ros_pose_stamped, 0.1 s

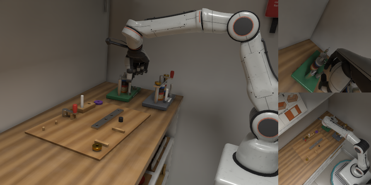R 678 -97 952, 1 -1 -100, 27 -96 1, 8, tips 24 45 155, 25 87 156, 9 63 97, -14 57 86, -31 58 77. Base. Camera 168 930 1276, 39 -87 -31, -90 -43 9
pose: {position: {x: 0.6784, y: -0.0968, z: 0.9518}, orientation: {x: 0.990, y: 0.138, z: 0.002, w: 0.006}}
gripper: {position: 0.0084}
thumb: {thumb_x: 0.0244, thumb_y: 0.0452, thumb_z: 0.1545}
index: {index_x: 0.0249, index_y: 0.0873, index_z: 0.1565}
middle: {middle_x: 0.0093, middle_y: 0.0626, middle_z: 0.0966}
ring: {ring_x: -0.0138, ring_y: 0.0571, ring_z: 0.0861}
little: {little_x: -0.0315, little_y: 0.0582, little_z: 0.0770}
base: {forward: 0.0000, left: 0.0000, turn_left: 0.000}

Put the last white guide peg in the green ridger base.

pose: {position: {x: 0.6844, y: -0.0752, z: 0.9882}, orientation: {x: 0.988, y: 0.152, z: 0.003, w: 0.006}}
gripper: {position: 0.0094}
index: {index_x: 0.0248, index_y: 0.0880, index_z: 0.1562}
middle: {middle_x: 0.0093, middle_y: 0.0616, middle_z: 0.1037}
ring: {ring_x: -0.0138, ring_y: 0.0571, ring_z: 0.0893}
little: {little_x: -0.0305, little_y: 0.0566, little_z: 0.0816}
base: {forward: 0.0000, left: 0.0001, turn_left: 0.000}
